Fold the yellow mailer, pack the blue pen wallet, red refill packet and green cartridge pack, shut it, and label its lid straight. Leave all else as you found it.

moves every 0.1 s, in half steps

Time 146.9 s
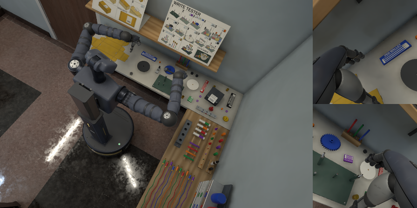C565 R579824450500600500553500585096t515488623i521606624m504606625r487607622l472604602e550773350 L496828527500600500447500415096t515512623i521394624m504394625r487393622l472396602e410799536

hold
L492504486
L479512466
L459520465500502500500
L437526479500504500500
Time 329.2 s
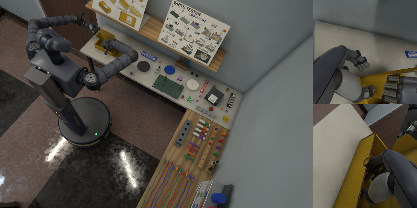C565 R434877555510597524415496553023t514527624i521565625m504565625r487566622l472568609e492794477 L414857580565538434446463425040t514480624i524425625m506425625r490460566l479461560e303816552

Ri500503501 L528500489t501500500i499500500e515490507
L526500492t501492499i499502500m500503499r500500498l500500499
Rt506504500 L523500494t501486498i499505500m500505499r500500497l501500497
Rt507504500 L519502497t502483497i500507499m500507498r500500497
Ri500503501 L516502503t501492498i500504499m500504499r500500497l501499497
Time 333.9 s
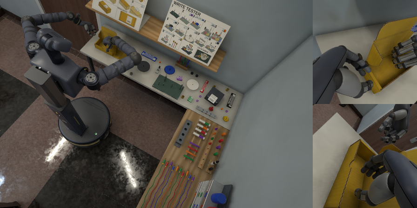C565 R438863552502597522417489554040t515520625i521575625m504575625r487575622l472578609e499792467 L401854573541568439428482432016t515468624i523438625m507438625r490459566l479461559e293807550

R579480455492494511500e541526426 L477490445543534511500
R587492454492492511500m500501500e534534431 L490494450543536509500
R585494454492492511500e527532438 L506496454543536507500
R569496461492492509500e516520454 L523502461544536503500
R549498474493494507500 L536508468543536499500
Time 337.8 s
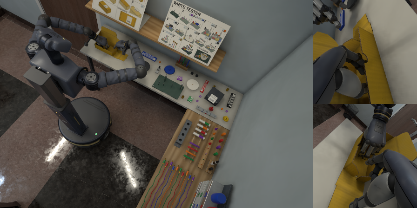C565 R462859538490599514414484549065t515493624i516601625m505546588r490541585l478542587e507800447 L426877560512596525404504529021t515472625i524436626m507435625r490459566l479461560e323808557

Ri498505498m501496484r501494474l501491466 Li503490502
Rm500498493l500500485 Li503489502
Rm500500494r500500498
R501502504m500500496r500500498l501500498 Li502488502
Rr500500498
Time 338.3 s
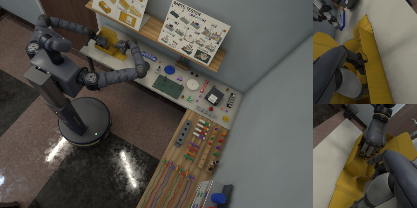C565 R462859538490599514414484549071t515488623i515603624m506544575r490540569l479539562e507800447 L426877560512596524404505529021t515472624i524436625m507435625r490459566l479461560e322808557

R504504503t500505501i500495501r500500497l500500497 Li502487502
R508510501t500512502i500488501l500500498 Lt501500500
R512516500498500502500t500514501i500489500
R512520500498498502500t500512498i500493498 Li503487502
R512520498498498502500t500510492i500492488
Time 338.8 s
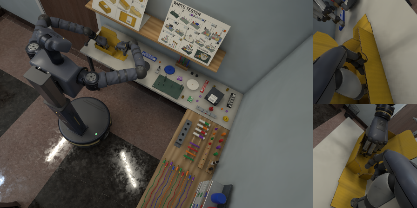C565 R464862537489599513414484548047t515504623i515589625m506543574r490540566l479539560e508802447 L426877560512596524404504529021t515471624i524435625m507435625r490459566l479461560e322808557

R512518498t500512484i500488482 Lt501501500
R514518500498500502500t501510485i501490485 Li503487503
R512520500498498502500t500507493i500500499
R512520498498498502500t499505498i500497499m500500499r500501499l500500499 Li503486503
R512518498498498502500t500502498i501497498m500501500r500501500l501500500 Lt501502501
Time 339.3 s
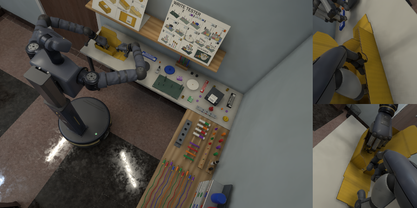C565 R466866536488599511414484548029t516517609i515578611m506543574r490540566l479539559e508804447 L426877560512596524404505529021t515471624i524436625m507435625r490459566l479461560e322808557

R512518498t501501497i501498496m500500501l501500500
R512520500496498501500t500501498i500499498m500500501 Li503485503
R514520500t500500499i500500499
R512518500i500499500 Li503485503
R512518498498500502500 Li503484503
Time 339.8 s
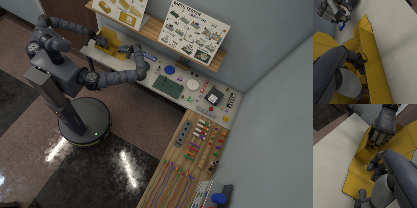C565 R470870534487599509413484547026t516518606i516575607m506544575r490541566l479539559e507807447 L426877560512596524405505529021t515471624i524436625m507435625r490459566l479461560e322808557

R512520498498498502500i500500501 Lt501503501
R510520500
R508520501
R506522503498500502500 Li503483502
R504522503
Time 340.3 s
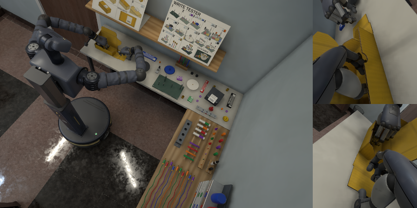C565 R471875533486599507413484546026t516518606i516575608m506544575r490541566l479539559e507810447 L426877560512596524404505529021t515471624i524435625m507435625r490459566l479461560e322808557

R501522504e499500508 Lt500504500i503482502
R499524504e497504506
R499524506e497506508
R499524504e497508506 Lt501504501
R501522504
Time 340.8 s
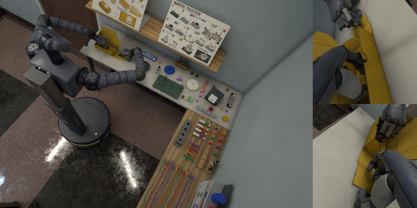C565 R470881534486599507413484546026t516518606i516575608m506544575r490541566l479539559e506811449 L426877560512596524404504529023t515472624i523435625m507435625r490459566l479461560e322808557

R499514506
R495506507 Li504482503
R493506507t502500501
R494506509
R495506507t501500501
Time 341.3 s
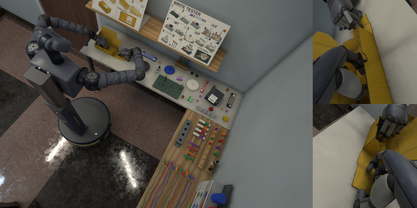C565 R469881535486599508413484547027t518518607i516575608m506544575r490541566l479539559e506812450 L426877560512596524404504529023t515473624i524435625m507435625r490459566l479461560e322808557

R491506507t499501500
R493502507
R493496507 Lt501502500i504481503
R492488509 Li504480503
R488480508 Lt501501500
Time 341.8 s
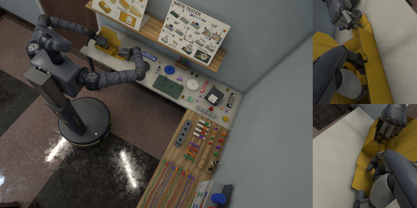C565 R469880535486599507413484547028t517516608i516575608m506544575r490541566l479539559e506811450 L426877560512596524405504529024t515474624i524436625m507435625r490459566l479461560e322808557

R484472511t499504498 Li504479502
R477470514 Lt500499500
R471472517t498506497 Li504478502
R473480518t498507497
R493490507503498509500t498507497 Lt500499500i504478502
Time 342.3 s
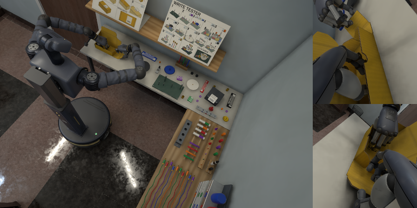C565 R465871537486599508413484546025t517519606i516575608m506544575r490541566l479539559e506808451 L426877560512596525404504529024t515473624i524435625m507435625r490459566l479461560e322808557

R517504495506498513500t499505498
R533524487508500515500e505526470 Lt500499500i504479502
R535538486508500515500t500498501e502530478 Lt500500501
R526544490506500513500t500497502e498532488
R517540497505500509500t500497502e497526493 L500532498
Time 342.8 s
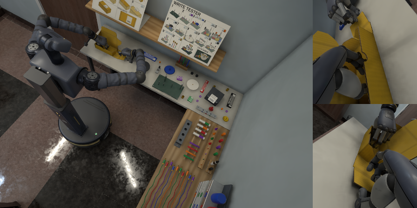C565 R470878534474595514416470545024t516520606i516575608m506544575r490541566l479539559e506815446 L425877560512596524404504529022t515471625i524433625m507435625r490459566l479461560e322808557

R510524500501500504500 Lt500501500
Li504481502
Rt501499500 Lt500502500
R503504505 L500532500
Lt499501500
hold
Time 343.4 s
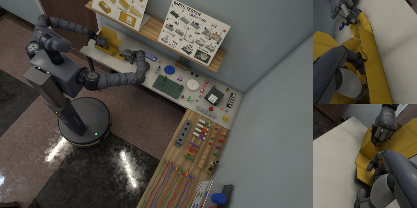C565 R471880533473595515416469544026t516518606i516575608m506544575r490541566l479539559e506816445 L426877560512596524404504529023t515472624i524434625m507435625r490459566l479461560e322808557

hold
Li503481503
L500532498
R504506503
Li504480502
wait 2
R490506510 L498532500499500504500
R477506518t500501500 Lt501499500
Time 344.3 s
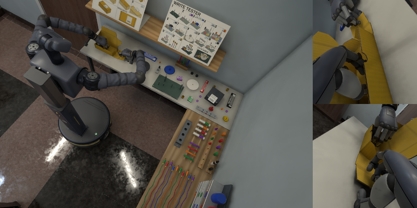C565 R469880534473595515416469545026t516518607i516575608m506544575r490541566l479539559e506816446 L426877560513596524405506529023t514472624i523435626m507435625r490459566l479461560e322809557

R476498520507502497500t500503500i500497499m500500499
R483488515513504494500t500507499i501493498m500500497r500500497l500500498
R492482511513504496500t501512497i502489496l500500497 Li504480502
R497480508511504498500t501511497i502490497m500500497r500500497 Lt501500500
R501482506t501509497i501492497m500500497r500500497l501500497
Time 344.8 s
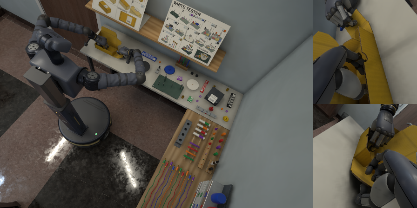C565 R466875537478594524416469544009t517530604i518563604m506544571r490540563l479539557e507815444 L426877560513596524405506529022t515472624i524435626m507435625r490459566l479461560e322809557

R501484506502500498500t500504499i500497499m500500497r500500497 Lt501500500
R499488506t500503500i500499500m500500497r500500497l501501498
R501490504t500501500i500501501m500500497r500501497l500500498 Li505480502
R501490504t500501499i500500501m500500497l500500498
R501490504t500500499m500500497r500501497l500500498
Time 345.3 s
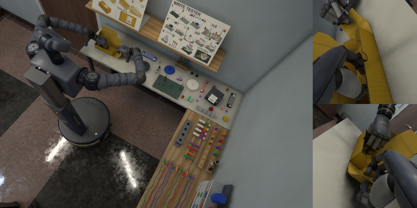C565 R465871538478594525416469544005t517533604i519562604m506544566r490541558l479539553e507813443 L426877560513596524405506529023t515472624i524435626m507435625r490459566l479461560e322809557

R501492504t500501499i500499500m500500497l500501498
R501494504500502500500t500500499i500500499m500500497r500501498 Li504479501
R502496502t500501499i500500499m500501498l500501499
Rt500500499i500501500m500501498r499501499l500501499e502488500 Lt501501500
R504500503t500501499i500500501m500501499r499501499 Lt501501500i503485501
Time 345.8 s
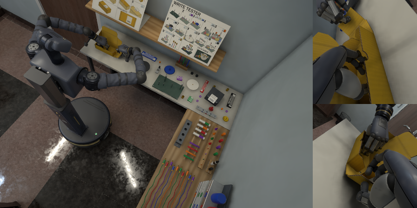C565 R465870538479594525416469545006t517533603i519562604m506545562r490542556l478541551e508812443 L426877559513596524405506529027t515471624i525424626m507435625r490459566l479461560e322809557

R501498504t500502499i500499500m500501500r499501499l500501500 Lt501499500i501492500
Rt501507499i501491498r500501500 Lt501492498i499507499m499504498r500500499l500500499
Rt502512497i502489497 Lt502483495i498516498m499508497r500500497l500500497
Rt502512496i502490497 Lt504474491i498522496m499511495l501500497
Rt501510496i501493499 Lm500509496r500500497l501499497
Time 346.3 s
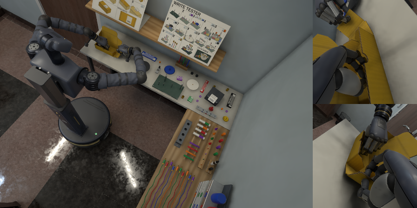C565 R465869538478594525416469545000t518539604i520554603m506545562r490543556l478542551e508811443 L427877559514596523405507530000t517451618i523431624m506444621r490459563l479461557e322809557

Rt501511495i501492498 Lt501492497m500504499r500500497l501499498
Rt501511494i501491496 L487526506t497524508i501502502m501489505r500500502l500501502
Rt501512493i501489495 Lr500500502
Rt501513493i500488494 Li501496504
R502500502 L493528503t500512503i502493504r500500502l500500502
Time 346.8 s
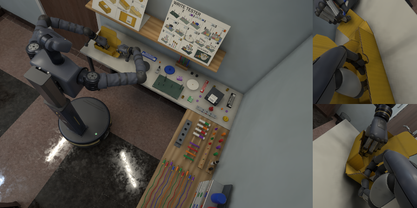C565 R465869538478594525416469544000t518540605i520554606m506545562r490543556l478542551e508811443 L427877559513596524405506529012t515464623i523440623m506435625r490460564l479461558e322809557

R490488509499498494500t502514492i502488493 Lt500511502i502492504
R477474514498498488500 Lt500512502i502490504r500500502
R470466519498498486500 Lt501511502i502488504
R466466523500500486500 Li503487503
R461474524502502490500 Li503486503
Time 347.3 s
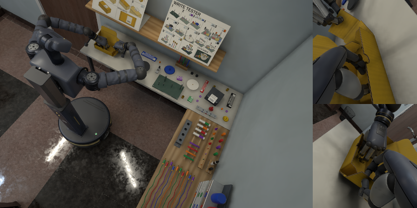C565 R459862541488596525413477544000t517540606i519554607m506545562r490543556l478542551e507804447 L427877559513596524405506530021t514473624i523440625m507434626r490460566l478461560e322809557

R459480526503502494500i503487491 Lt502506501i503485502
R457488527 Li503484502
R457494527504500499500e488484533 Lt502506501i503483502
R459500526504500499500 Li503483503
R466504523504502499500 Li503483503
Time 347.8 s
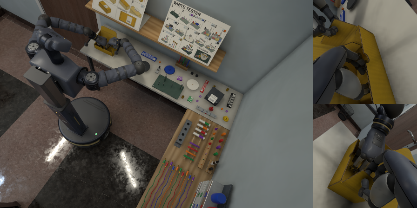C565 R446859547492596528413480544000t517539606i519555608m506545562r490543556l478542551e505800455 L426877559512596524405505529021t514472624i524438624m507434626r490460566l478461560e322808557

R495502507502500500500 Li503483503
R523498494498498502500t502511494i503489492 Li503482503
R530498491497500504500t501504498i501496497 Lt503506502i502482503
R526502492497500504500t500499500i500502500
R523504494497498504500t500498500i500503501 Li502482503
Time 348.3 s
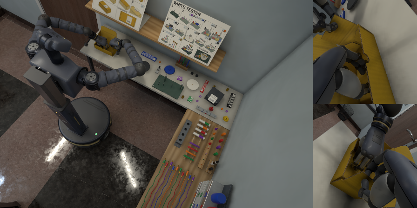C565 R451859545491596528413479544000t517538606i519555608m506545562r490543556l478542551e506801453 L426877559513596524405505530022t514471625i524436625m507434626r490460566l478461560e322808557

R521506495499498504500t500499500i500501501 Lt504507501
R521510495499500504500t500498500i500502500 L495532503i503482502
R521510495497500504500t500496500i499504500 Lt504508501i503481502
R519512495497500506500t500492500i499509499m500499505r500498504l501498502
R519512495499500506500t500495501i499504500m500499506r500499504l501498503 Lt504508501
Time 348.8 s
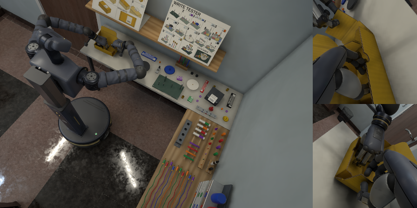C565 R455860543487595527413476544007t517531606i518562608m506545565r490542558l478541552e507804449 L426877559513596524405505530025t515473624i524431625m507434626r490460566l478461560e322808557

R521514495501500506500t500492502i499507500m500500506r500497504l501498506
R519510495501498506500t500495500m500500506r500499505e505506485 Lt504506501i502487502
R517494495505500507500t499489500i499512500m500499505r500499505 Li502489502
R517474497509502508500t498491501m500499504r500500504l500500502 Li501492502
R517462495513502508500t499494500l500500502 Lt504503501i501494502
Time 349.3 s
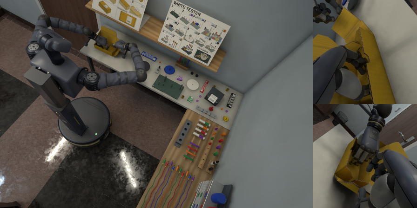C565 R459857540481593532415468543025t516519607i517574608m506543573r490540565l479539558e508806443 L426877559514596524405506530030t515475625i524427627m507434626r490460566l478461560e322809557

R517460495515504509500 Lt504502501i501495501
R512474498m500500501r500500501 Li501496501
Lt503500500i501497500
Li501499500
Lt503499500i501500500
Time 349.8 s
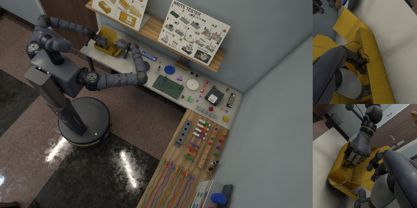C565 R461852539479590538417463542026t516518607i517575608m506543574r490540566l479539559e509807438 L426877559513596524405506530030t515476625i524428627m507434626r490460566l478461560e322809557

Lt503498500i501502500
Li501503500
R501504506 Lt503497500i500504500
Lt503496500i500505499
Lt503495500i500506499
Lt503494500i500507499
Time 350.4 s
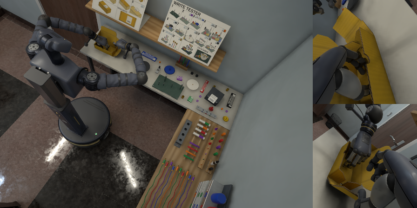C565 R461852540479590538417463542026t516518607i517575608m506543574r490540566l479539559e509807439 L427877559513596524405505529030t515476625i524428626m507434626r490460566l478461560e322809557

Lt503494499i500509498
Lt503493499i500510498
Rt500500501i500501502m500500501 Lt503492499i499511498
Rt501496508i500507510m499501511 Lt503492499i499511498
Rt503486515i502518516m499513533 Lt503491499i499511498
Rt498476515i504523513m499544547 Lt503492498
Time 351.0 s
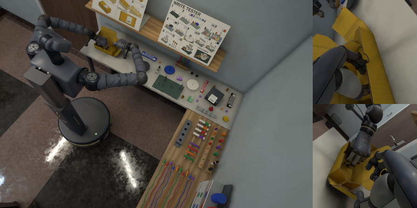C565 R461852540479590538417463542037t518513616i517585619m505545590r490540566l479539559e509807439 L426877559511596525404504529023t515473625i524438625m507434626r490460566l478461560e322808557

Rt499476508i506520505m501557536 Lt503493499
R503504505500500502500t500485501i504508501m501547515 Lt503493499i500501500
Rt499493499i503504499m501524501
R501502504500500500500 Li500499501
Li500498501
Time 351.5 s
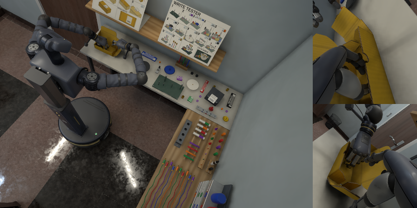C565 R461852540478590538417463542096t516488623i523605624m506605625r490540566l479539559e509807438 L426877559511596525404503529021t515473624i524439624m507434626r490460566l478461560e322808557

R503504507 Lt504492499i500497501
R510508504500500502500t500508501i500488501m500491500 Li500496501
R516512499t500516501i500483501m500488500 Li500495502
R523516496501500504500t500515501i500486501m500488500 Li500495502
R525518496t500512500i501487500m500488500 Li500494502
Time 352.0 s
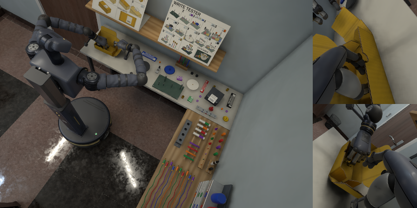C565 R463853539477589539418461541075t515502624i523590625m506594625r490540566l479539559e509809437 L426877559511596525405504530021t514472625i523439624m507434626r490460566l478461560e322808557

R527518494501500504500t500513500i500487500m500488500 Li501493502
R527516494501500504500t500514500i500488500m500488500 Li501492502
R527518494501500504500i500495500m500488500e500508488 Li501491502
R527518496501500504500t500503500i500497500m500495500e500506490 Lt505493498i501490502
R527520494501500504500t500498500i500499500e500506488 Li501489502
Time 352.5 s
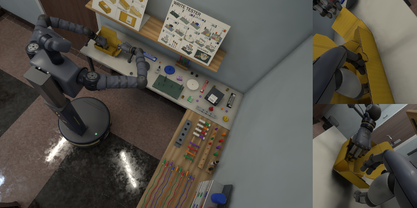C565 R470857536474588540419457541044t515518624i524576625m506577625r490540566l479539559e509811433 L425877559511596524405504530020t514471624i523438624m507434626r490460566l478461560e322808557

R527518494501500504500t500504500i500496500m500499500r500500499e500512490
R527518494501500504500t500502500i500499500m500498500r500501500e498520489 Lt505496499i502488503
R525516496t500506499i500497499m500496499r500500499e497520491 Lt505498500i502487503
R527518496501500504500t500499500i500502500m500499500r500500501e497518491 Li502486503
R525518494e496524489 Lt504500501i502485504
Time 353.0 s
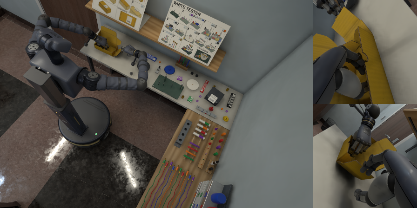C565 R476861534471586542421454540038t515521624i524573625m506574625r490540566l479539559e509816430 L426877559512596524405505530015t517466623i523439624m507434626r490460566l478461560e322809557

R525518494501500504500e495522491 Lt503503501i502484503
R525516494t500499500e497518495 Lt502505502i502483504
R523516496501500504500e497516495 Lt501506502i502482504
R518518499501500504500e496516497 Lt501507502i502481504
R507524505501500504500e493524503 Lt500508502i503481503
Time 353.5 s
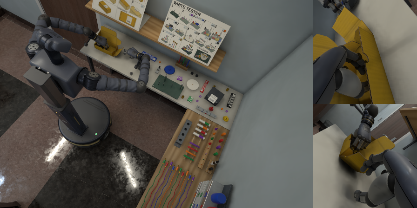C565 R481864531468584543422451539042t515518624i524575625m506575625r490540566l479539559e508821428 L426877559513596524405505530016t517467623i523437625m507434626r490460566l478461560e322809557

R490532510503500507500e489536506 Lt500508501i503482502
R477532518503500509500e484542509
R466526523503500509500e484542513 Lt500506501i503488501
R463510524503500507500 Li502492501
R466488523 Li502495501
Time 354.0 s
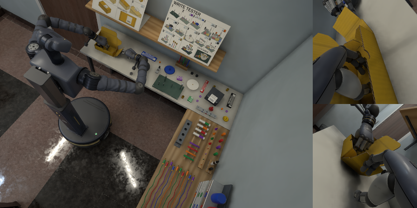C565 R474870535462580546426444537042t515518624i524575625m506575625r490540566l479539559e504831431 L426877559513596524405506529027t516472624i524426626m507434626r490460566l478461560e322809557

R466476521 Lt500504501i502497501
R466474521497500495500 Li502499501
R466474523495500493500 Li502500501
R466476523495500491500 Li502501501
R462482522495500491500 L491534503499500506500i502502500
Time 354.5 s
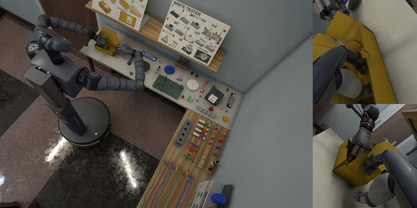C565 R466863540465582545424447538042t515518624i524575625m506575625r490540566l479539559e505828435 L427877559514596524405506529028t516473625i524428627m507434626r490460566l478461560e322809557

R459488526495500491500 L491534503i501503500
R459494526493500491500 Lt499502500i501504499
R461496524494500489500e503472533 Li501505499
R466502523494500487500e501474531 Lt499501501i501506499
R470512519494500489500 Lt499500501i501508499
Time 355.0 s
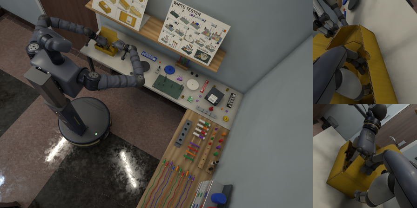C565 R454861545475588540418459541041t515518624i523573625m506575625r490540566l479539559e505822443 L427877559513596524405506529028t515474625i524428626m507434626r490460566l478461560e322809557

R479518515495500493500 Li501509498
R490512510i501503501 Lt499500500i500509498
R499506506i501504501 Lt500499500i500509498
Li499508499
Li499508499
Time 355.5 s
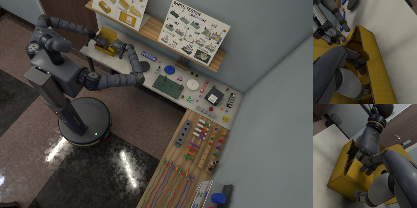C565 R451862546478590538417462541042t515518624i524575626m506575625r490540566l479539559e505822446 L427877559513596524405505529026t514474625i525433625m507434626r490460566l478461560e322809557

R497508506498500498500t500503500i500498500m500499500 Li499508499
R495514507t501511499i499493499m500495499r500500498l500500499 Lt501498499i499508498
R490518509497498495500t501519496i499489498m500491498r500500497l501500497
R490520510t502529491i499483496m500486496r500500497 Lt502497499
R492522511495498493500t501519494i499487497r500500497l501501497 Lt502496500
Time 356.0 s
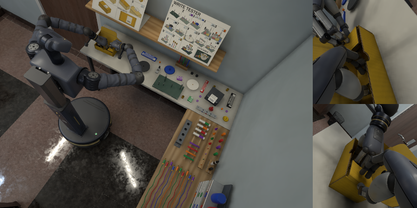C565 R450865547480591537416465541012t515536621i523564624m506563622r490540563l479539557e504822448 L427877559513596524405505529023t513473624i524437624m507434626r490460566l478461560e322809557

R494528509491498490500t501509498i500493499m500496500r500500497 Li499507499
R493534507488496488500t501502500i500498500m500502501r500500497l500500498 Lt505497500
R495540507484496485500t501495502i500501500m500505502r500500497l500500498 Li500499501
R497548506484498487500t501489504i500503501m500506502r500501498 Lt507497500i500497501
R500556502485498491500t501489505i500502501r500501500l500500501 Li501495502
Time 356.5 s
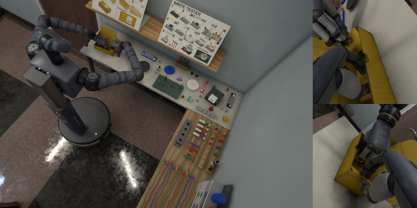C565 R450867547491595529412478543008t513543617i523565624m506566624r490541559l479540553e503818453 L426877559512596525405505530019t512472624i522441623m507434626r490460566l478461560e323809557

R500560500487496494500t502489505m500501500 Lt508498500i501494502
R500560500t502486506m500501500r499500502l500500502 Lt508499501i502493503
R505524505496500499500t501499501i500495499m500497500 Lt508499501i502492503
R506500499t501503500r500500501 Lt508500501i501491503
Rt501505499i500495499m500496499 Lt508500500i501491502
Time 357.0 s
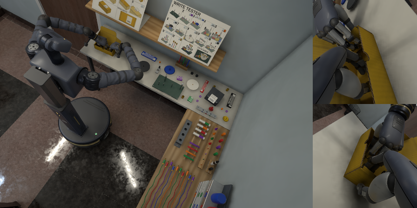C565 R450874546492597523411483542017t516534622i523566625m506566625r490541561l478540556e502820455 L426877559513596524405505530018t513470624i523440624m507434626r490460566l478461560e322809557

R506498503500500502500t501505499i500494499m500495499 L498530502t509501500i501490502
R506498501499500504500t500505499i500494499r500500499 Li501489503
R506498501499500506500t500505499i499493499m500495499 Lt508503501i501488503
R506498501497500506500t500506498i499492498m500494498l501500499 Li501487503
R504496501497498506500t501507498i499491497m500492497e502492500 L496530501t508503501i501486503
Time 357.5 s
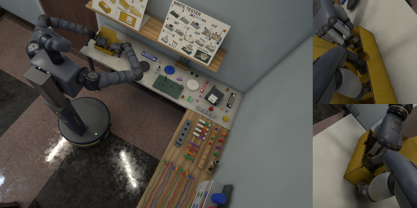C565 R450874546489597522412480542011t515538622i524564625m506564625r490541561l479540555e502820454 L426877560512596524405505530020t516470624i523437625m507434626r490460566l478461560e322808557

Rt501508497i499491497r500501499e502494500 Lt507504501i502487503
R504496501500500502500t501510497i499491497m499492497l500500499 Li502488502
Rt502511496i499491497
Rt502512496i498490497m499492497 Lt506505501i502488502
Rt502513495i498489497m500491496 Lt506506501
